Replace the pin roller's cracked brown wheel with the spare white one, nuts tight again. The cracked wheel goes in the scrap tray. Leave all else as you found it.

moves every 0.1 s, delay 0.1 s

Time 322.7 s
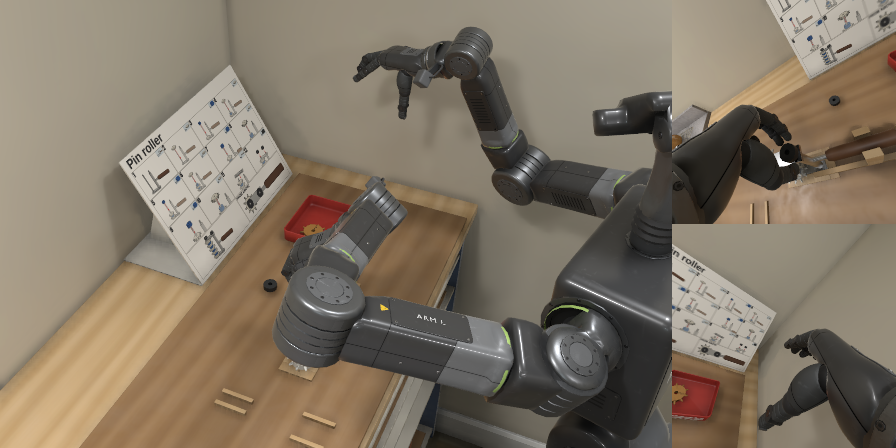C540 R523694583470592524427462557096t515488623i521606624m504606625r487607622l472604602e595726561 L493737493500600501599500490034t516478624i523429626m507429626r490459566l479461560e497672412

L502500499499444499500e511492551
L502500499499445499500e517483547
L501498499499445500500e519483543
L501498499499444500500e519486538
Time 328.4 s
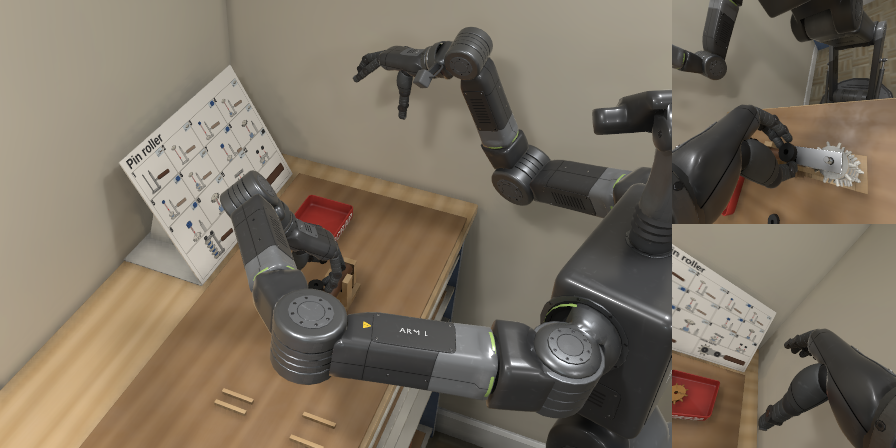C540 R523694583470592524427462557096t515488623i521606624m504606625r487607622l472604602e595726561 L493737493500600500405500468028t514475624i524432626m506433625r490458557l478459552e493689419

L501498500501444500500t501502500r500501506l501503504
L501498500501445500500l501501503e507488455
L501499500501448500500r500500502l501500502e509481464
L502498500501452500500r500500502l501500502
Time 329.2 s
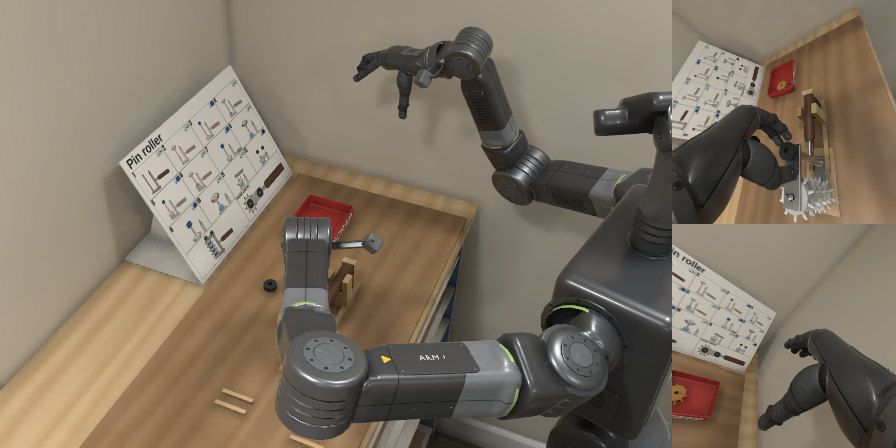C540 R523694582470592524427462557096t515488623i521606624m504606625r487607622l472604602e595726561 L493737493500600500512500401034t515478624i524429626m506430625r490460565l479461558e498678392

L502498500500460500500e497502509
L501499501500457500500
L501500501500454500500
L501498501500449500500
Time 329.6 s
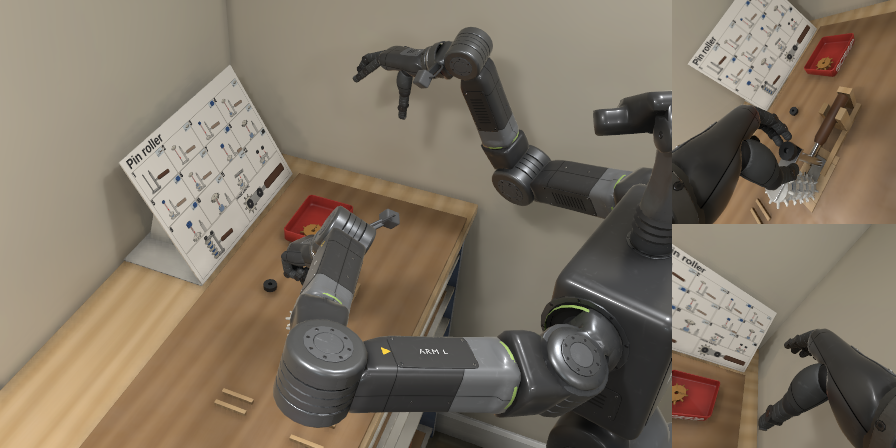C540 R523694582470592524427462557096t515488623i521606624m504606625r487607622l472604602e595726561 L493737493500600500564500424034t515478624i524429626m506430625r490460566l478461559e497677395

L501498500500446501500e499486549
L501499500499445501500
L501499500499444500500e505487556
L501499500499444500500
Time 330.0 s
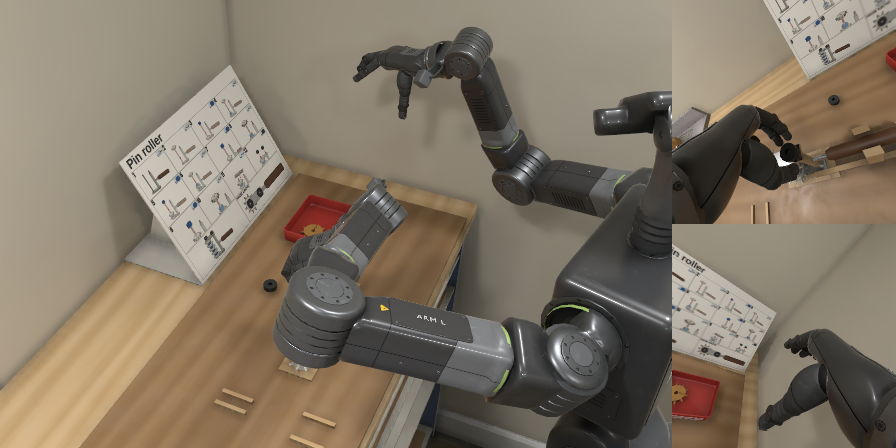C540 R523694582470592524427462557096t515488623i521606624m504606625r487607622l472604602e595726561 L493737493500600501599500488034t515478624i524429626m506430625r490460566l478461559e497672412

L501499499499445500500e510493550
L502500499499445499500e515488547
L502499499499444499500e519482543
L502498500499444500500e520484539
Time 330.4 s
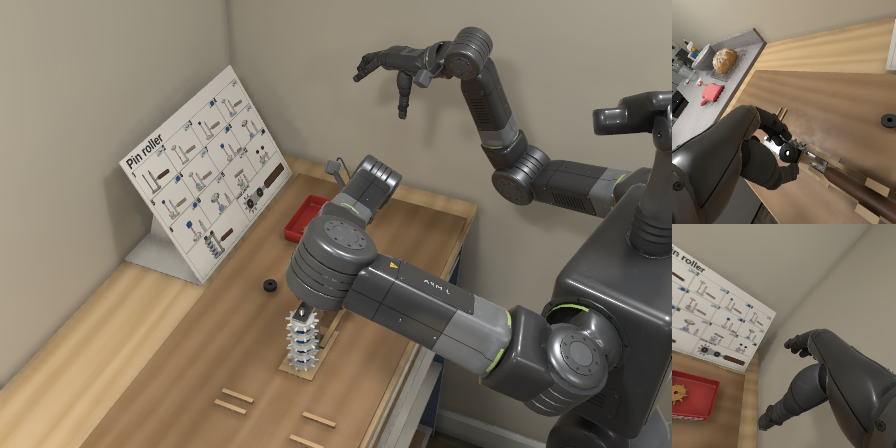C540 R523694583470592524427462557096t515488623i521606624m504606625r487607622l472604602e595726561 L493737493500600501579500561034t515478624i524429626m506430625r490460566l478461559e500668432

L501498500500445500500e515494532
L501499499500452500500e512498524
L501500499500461500500e512495519
L500498499500476500500
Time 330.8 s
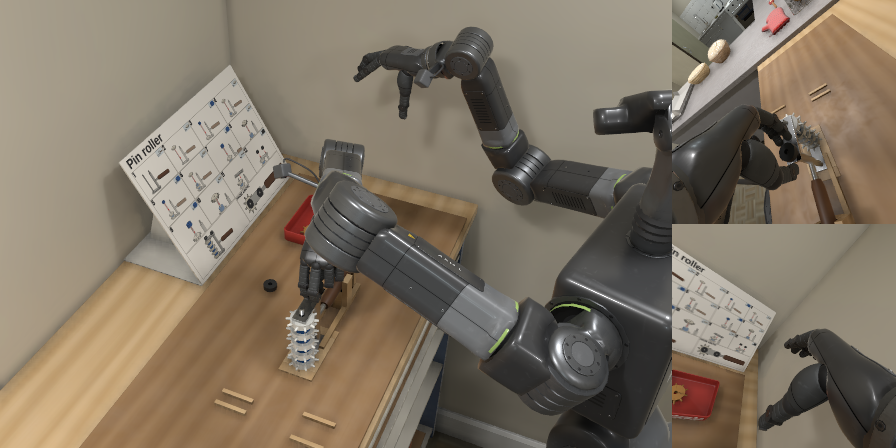C540 R523694583470592524427462557096t515488623i521606624m504606625r487607622l472604602e595726561 L493737493500600500519500598034t515478624i524429626m506430625r490460566l478461559e507664445

Le505496505
hold
hold
hold
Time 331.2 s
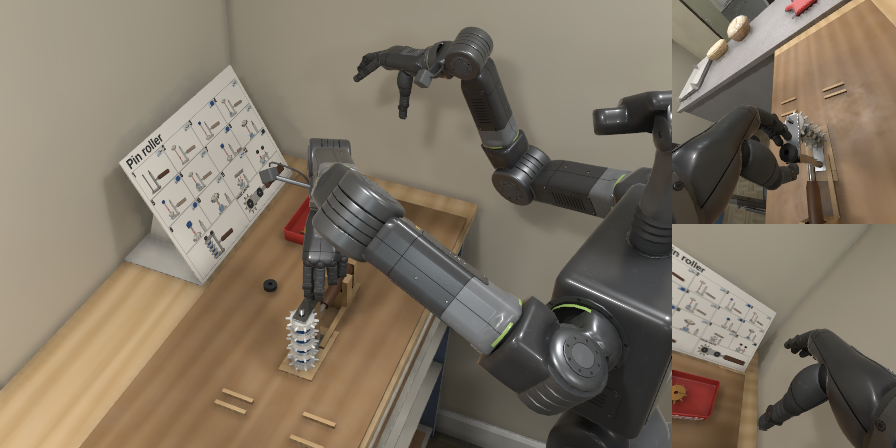C540 R523694583470592524427461557096t515488623i521606624m504606625r487607622l472604602e595726561 L493737493500600500505500600034t515478624i524429626m506430625r490460566l478461559e509662448

L501500499t500495500i500507500m500505500
L501500499500501500500t500489500i500512500m500510500
Lt500496499i500503499m500501499
L501499499500504500500t501491498i499504498m500503499r500500498l501499499
L501499499500515500500t501487496i499506497m500504498r500500497l501500497
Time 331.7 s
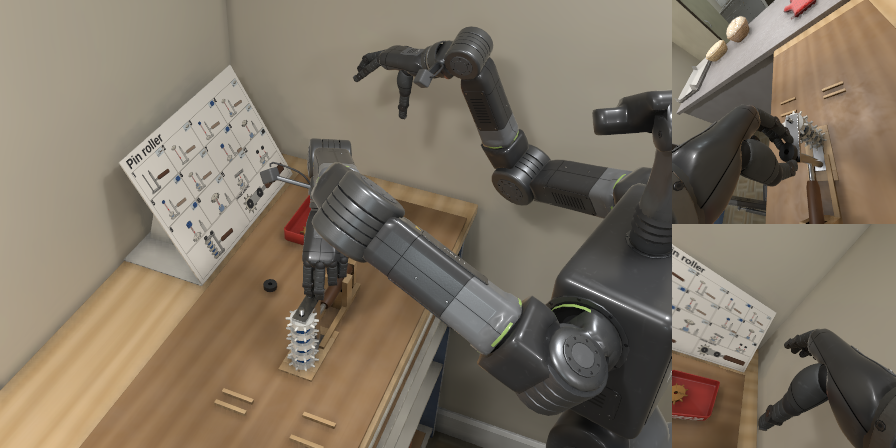C540 R523694583470592524427462557096t515488623i521606624m504606625r487607622l472604602e595726561 L493737493500600500506500600022t515473625i524436626m506436625r490460566l478461559e509662448

L501498499500529500500t501484496i499508498m500507498
L501498498500542500500t501486496r500500497l501500497
L500498498500550500500t501486496i499508498r500500497l501500497e500484480
L500498498500554500500
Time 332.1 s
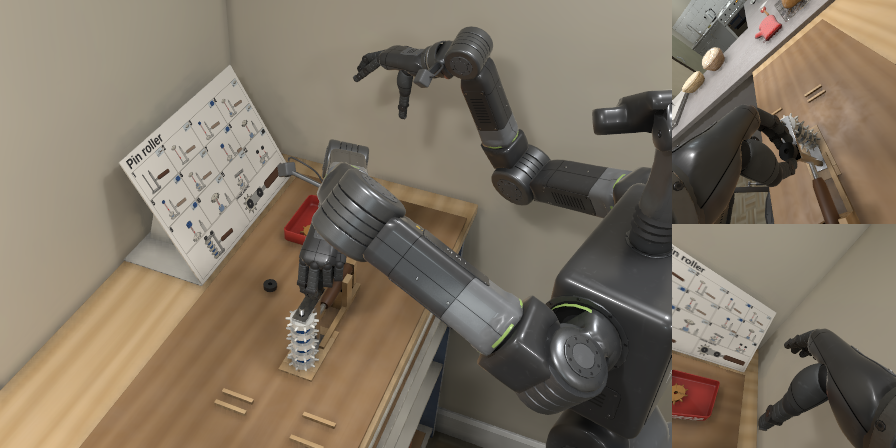C540 R523694583470592524427462557096t515488623i521606624m504606625r487607622l472604602e595726561 L493737493500600500540500591020t515471624i524435625m506436624r490460563l479461556e509659445

L501499499500555500500r500500497l500500498e489495465
L500499499501555500500l500499498
L500498499501555500500
L501498499500555500500t500486496r500499498
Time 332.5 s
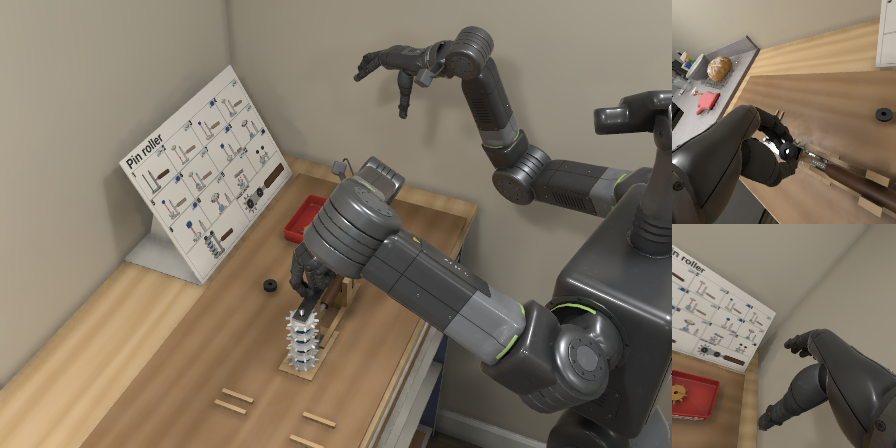C540 R523694583470592524427461557096t515488623i521606624m504606625r487607622l472604602e595726561 L493738493500600500593500538020t516471624i524435625m506437624r490460559l479461553e506656432

L501499499500555500500l500499499e484520445
L501499499501555500500
L500499499501554500500r499499498
L501498499501550500500e498516456
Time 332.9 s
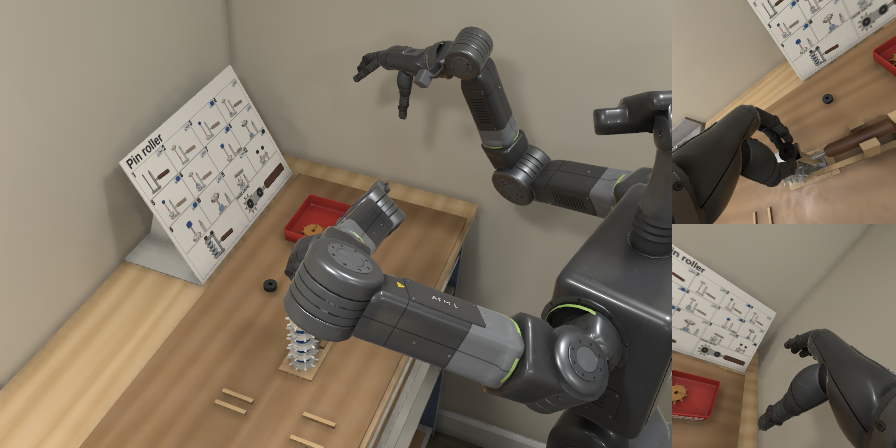C540 R523694583470592524427462557096t515488623i521606624m504606625r487607622l472604602e595726561 L493738493500600500592499461020t515470624i524435625m506436624r491459558l479459552e500662410

L501498500501546500500l500499499
L501498500501542500500
L501499500501540500500r500498499
L501498500500537500500e495523489
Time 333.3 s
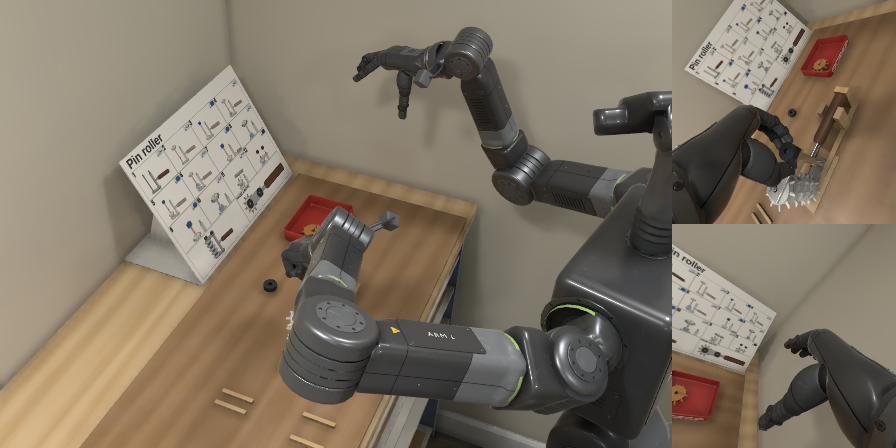C540 R523694582470592524427462557096t515488623i521606624m504606625r487607622l472604602e595726561 L493738493500600500548500412020t515470624i524435625m506436624r490458556l478458551e500669395

L501498501500538500500e491535494
L501499500500539500500
L501499500500541500500
L501499500500545501500
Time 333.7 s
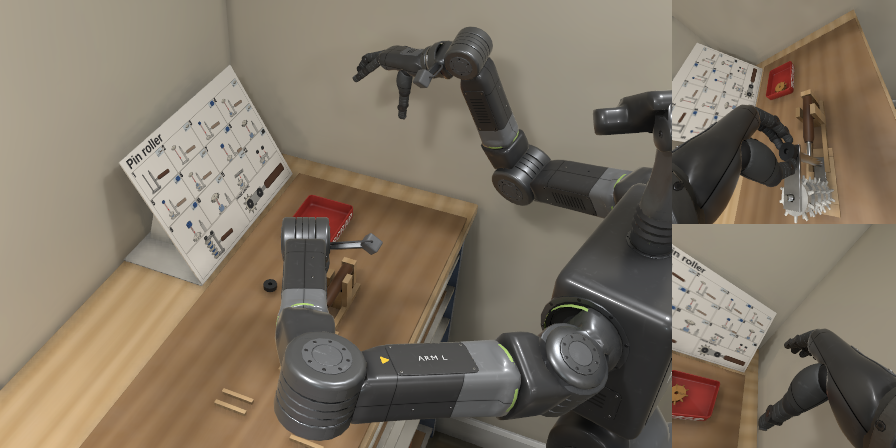C540 R523694582470592524427462557096t515488623i521606624m504606625r487607622l472604602e595726561 L493738493500600500497500400020t515470624i524436625m506436624r490457556l478458551e497680392

L502499500500549500500
L502499500500553500500
L502499500500555500500e494509546
L501499500500555500500
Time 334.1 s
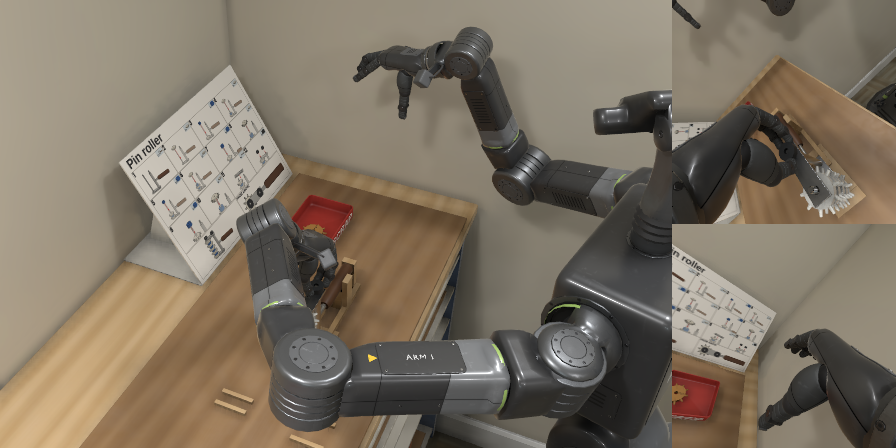C540 R523694582470592524427462557096t515488623i521606624m504606625r487607622l472604602e595726561 L493738493500600500435500424020t515470624i524435625m506436624r490457556l478458551e494688402

L502498500500555500500
L502499499500550500500e503502549
L502499499500542501500
L502498499499527501500
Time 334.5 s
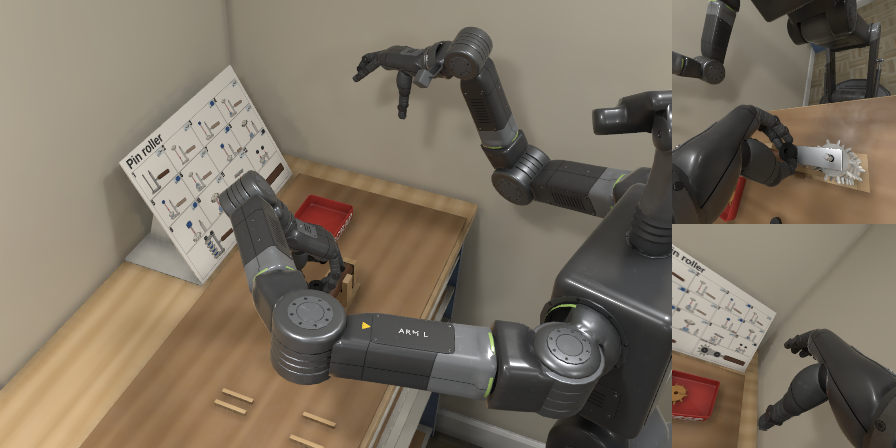C540 R523694583470592524427461557096t515488623i521606624m504606625r487607622l472604602e595726561 L493738493501600501401501489020t515470624i524436625m506436624r490457556l478458551e493690422

L501498499499512501500
hold
hold
Lt501491498i499505499m500504499
